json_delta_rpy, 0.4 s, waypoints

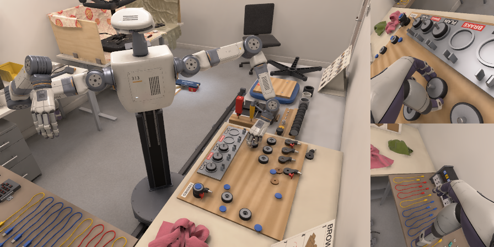R 380 -365 416, 0 0 -100, 100 0 0, 96, tips 15 -12 123, 21 106 124, 4 106 125, -13 107 122, -28 104 102. L 279 513 30, 0 1 -100, -45 89 1, 46, tips 15 -16 125, 24 -77 126, 7 -77 125, -10 -40 66, -21 -39 59. Base. Camera 1268 -71 959, -80 17 -58, 25 97 -5

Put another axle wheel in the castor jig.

{"right": {"position": {"x": 0.0, "y": 0.1, "z": 0.0}}, "left": {"position": {"x": 0.7, "y": -0.3, "z": 7.7}, "grip": 0.29, "thumb": {"thumb_x": 3.0, "thumb_y": -36.3, "thumb_z": -11.0}, "index": {"index_x": -1.5, "index_y": 17.7, "index_z": -4.3}, "middle": {"middle_x": -0.9, "middle_y": 16.0, "middle_z": -4.8}, "ring": {"ring_x": 0.0, "ring_y": -0.1, "ring_z": -4.4}, "little": {"little_x": 0.9, "little_y": -0.1, "little_z": -4.0}}, "base": {"forward": 0.1, "left": 0.0, "turn_left": 0.0}}
